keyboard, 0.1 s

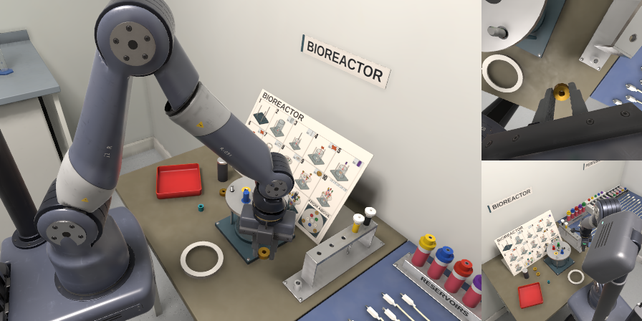R 66 645 514, -1 100 0, 98 1 -19, 26. Base. Camera 772, 1 60 80, 100 -2 0

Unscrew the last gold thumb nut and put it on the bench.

> d1 f15 s3 e11 x26
